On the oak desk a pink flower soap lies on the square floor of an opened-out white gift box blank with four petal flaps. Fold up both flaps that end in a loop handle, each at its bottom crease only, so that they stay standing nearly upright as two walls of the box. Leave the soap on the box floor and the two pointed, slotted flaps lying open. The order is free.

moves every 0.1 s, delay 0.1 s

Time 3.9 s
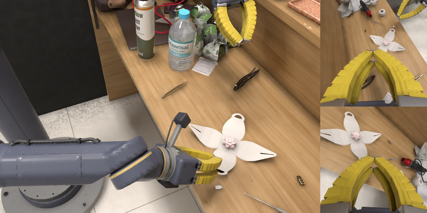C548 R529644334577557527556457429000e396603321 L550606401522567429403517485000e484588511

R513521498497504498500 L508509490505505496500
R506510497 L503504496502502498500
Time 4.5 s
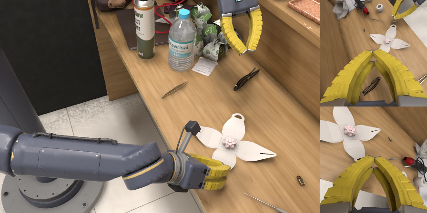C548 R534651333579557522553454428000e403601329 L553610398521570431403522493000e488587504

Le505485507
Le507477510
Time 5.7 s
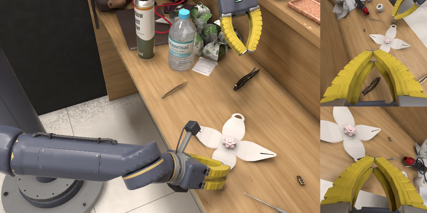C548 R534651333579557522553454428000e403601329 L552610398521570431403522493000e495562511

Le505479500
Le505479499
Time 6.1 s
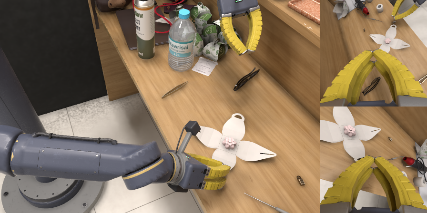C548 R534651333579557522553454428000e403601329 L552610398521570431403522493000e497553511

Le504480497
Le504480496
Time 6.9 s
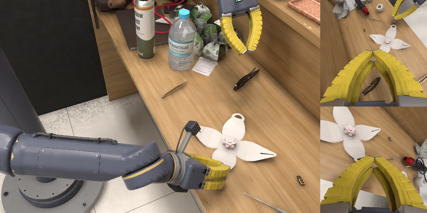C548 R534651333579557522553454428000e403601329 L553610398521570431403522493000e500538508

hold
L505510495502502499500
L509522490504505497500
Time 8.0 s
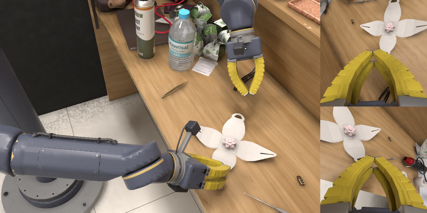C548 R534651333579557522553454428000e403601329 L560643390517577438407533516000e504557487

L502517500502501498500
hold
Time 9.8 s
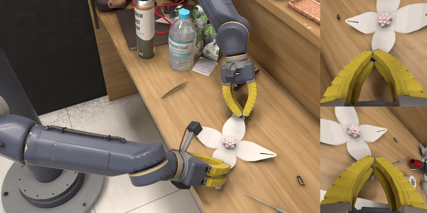C548 R536657338579557522553454428000e407600336 L559658386517578440408535519000e503567479

R503484508 L495479489
R504483509 L494480486
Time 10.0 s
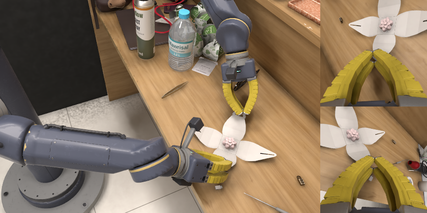C548 R537654339579557522553454428000e406600335 L558654384517578440408535519000e503563479

R505484510 L493482484
R505486512e503496499 L492485482
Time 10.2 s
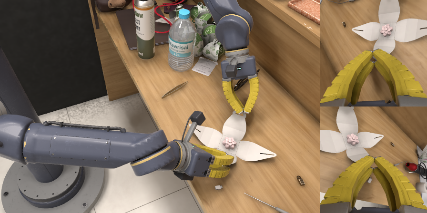C548 R538650341579557522553454428000e406600334 L557649381517578440408535519000e504560478

R505489512 L492488483
R504493508 L495493489
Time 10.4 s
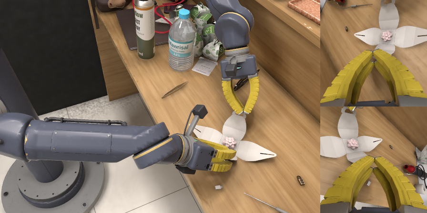C548 R539647343579557522553454428000e407599334 L555646378517578440408535519000e505557476

L498498496
hold
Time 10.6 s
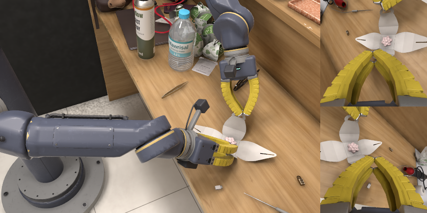C548 R540646345579557522553454428000e407599335 L554644375517578440408535519000e506555475

hold
R499504498 L501502502
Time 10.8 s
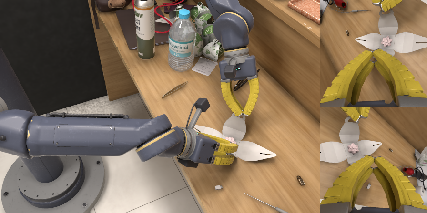C548 R540646345579557522553454428000e408599335 L554645375517578440408535519000e506555475

R497508496 L503505506500501500500
R495510490 L506506512
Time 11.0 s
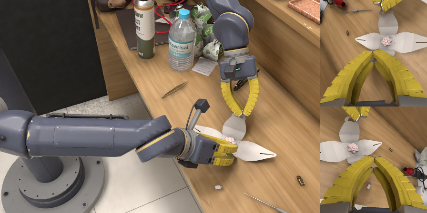C548 R540647345579557522553454428000e408599335 L554645375517578440408535519000e505555475

R493509484 L507504516
R493503483 L507498515
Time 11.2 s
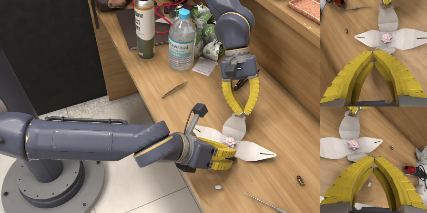C548 R538649343579557522553454428000e407599335 L556646378517578440408535520000e505557476

R493497486 L505494512
R494501487 L506499513
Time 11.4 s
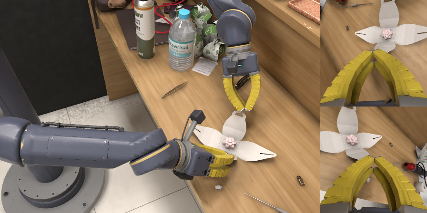C548 R537649339579557522553454428000e405600333 L557646381517578440408535520000e505558478

R494512488 L507509515
R498523496 L503521508
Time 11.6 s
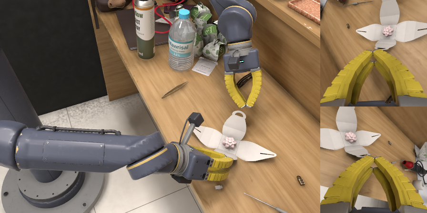C548 R536649337579557522553454428000e404601331 L558646384517578440408535520000e505557480

R503526507 L499527498
R506520514 L495526489
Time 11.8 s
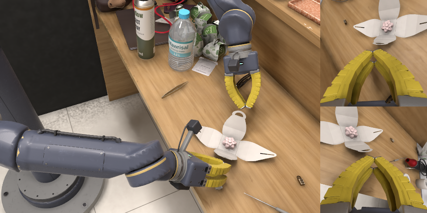C548 R535654336579557522553454428000e404601332 L559650385516578440408535520000e504560481

R507511515 L494521486
R507500515 L493509484
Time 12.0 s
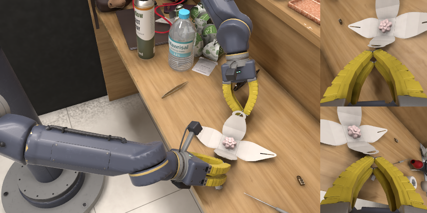C548 R537658339579557522553454428000e407600336 L558656383516578440408535520000e503565478

R508495516 L494502486
R507492514 L495496489
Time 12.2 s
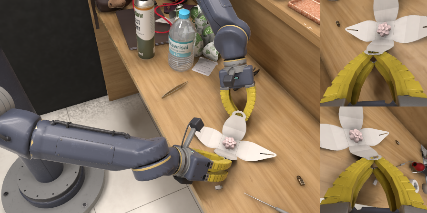C548 R538658342579557522553454428000e409599339 L556657379517578440408535520000e503566475

R505493512 L496497492
R505495510 L497497493
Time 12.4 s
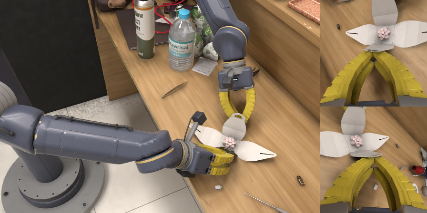C548 R540656345579557522553454428000e410598341 L555657378517578440408535520000e503566474

R505495512 L497498492
R506496512 L497499493e502494493
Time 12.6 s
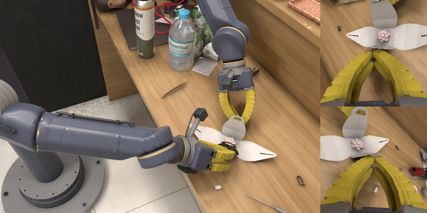C548 R541655347579557522553454428000e411598342 L555656376517578440408535520000e503565473

R505498510 L497499493e502495493
R503499506 L498499495
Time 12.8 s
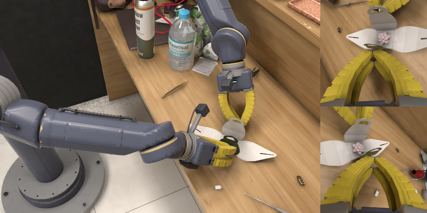C548 R542655350579557522553454428000e412597343 L554656375517578440408535520000e504564471

R501500503
hold
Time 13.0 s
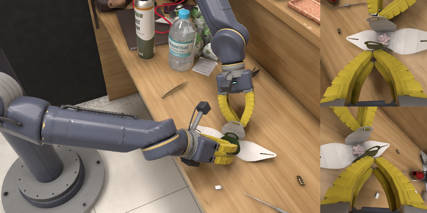C548 R542654351579557522553454428000e413597344 L554656374517578440408535520000e504563470

hold
hold
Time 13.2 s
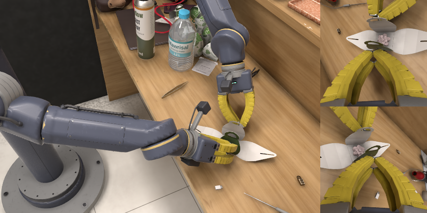C548 R542655351579557522553454428000e413597344 L554656374517578440408535520000e504563470

R497498494 L503497508
R493494487500501501540 L505492516500499500540
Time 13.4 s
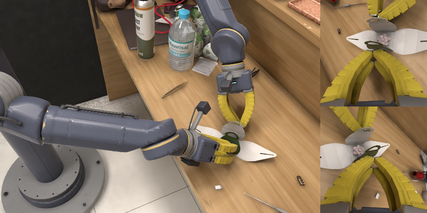C548 R542654351579557522553454428000e413597344 L554656374517578440408535520000e504563470

R488487480499501502540e484508471 L506482525501499499540
R487479479498501503540 L504473527502499499540
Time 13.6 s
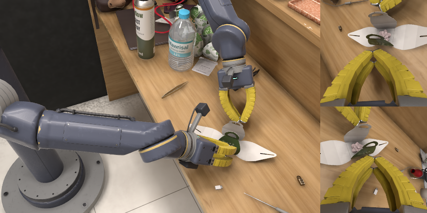C548 R540653348579558521552454428000e411598342 L555654378517578440408535519000e504562473

R487473482497502505540 L500466526502499499540
R488469489497502506540 L495462521502499499540
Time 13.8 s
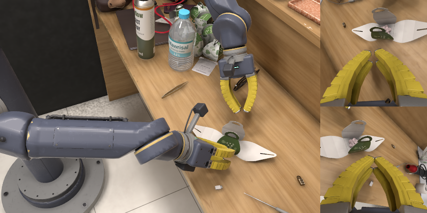C548 R538648343578560519553454428001e407599335 L556647384519579442409536519013e505557478

R489466493496503506540 L492460517503498499540
R490466496496503507540 L490460513504498499540
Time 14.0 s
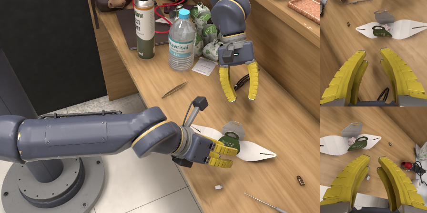C548 R535642341575564516554455428026e405599330 L555639388520579443409537519039e505549484

R493470501497502506540 L490465510503498499540
R496477502497502505540e505488493 L492473507502499499540
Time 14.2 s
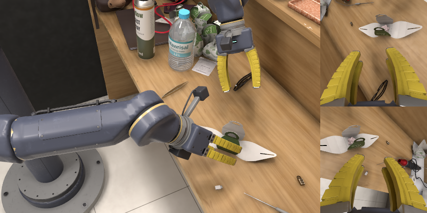C548 R533635341573567513554455429053e404598327 L553631390522581445409537518067e506541488

R498487502498501503540e504491495 L495485503502500500536
R499494501499500502536e503495498
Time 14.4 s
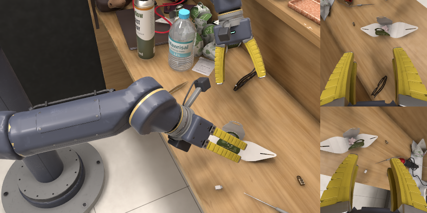C548 R532630341571570510554455429080e405596326 L551626392523581446409538518094e505536491

R499501500 L500500500
hold
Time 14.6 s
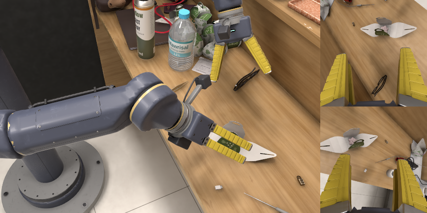C548 R532630341570571510555456429107e405595325 L551626392523582447409537518110e505535491

hold
hold
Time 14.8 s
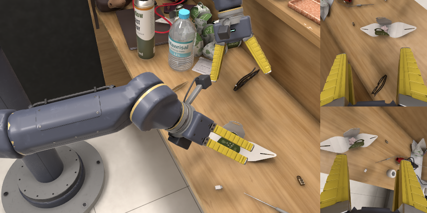C548 R532630341570571510555456429110e405595325 L551626392523582447409537518110e505535491

hold
hold
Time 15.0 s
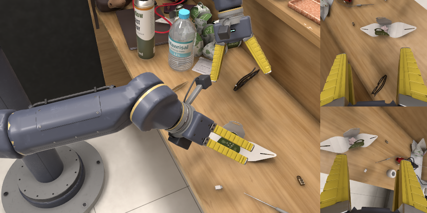C548 R532630341570571510555456429110e405595325 L551626392523582447409537518110e505535491

hold
hold
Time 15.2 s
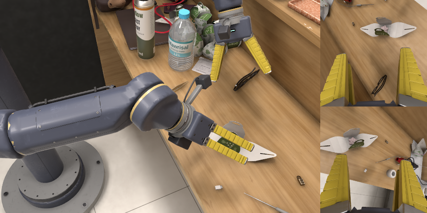C548 R532630341570571510555456429110e405595325 L551626392523582447409537518110e505535491

hold
hold
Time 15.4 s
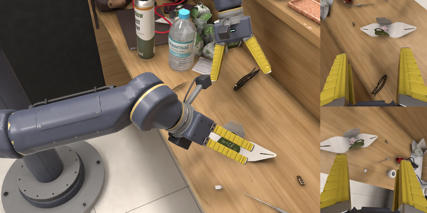C548 R532630341570571510555456429110e405595325 L551626392523582447409537518110e505535491

done
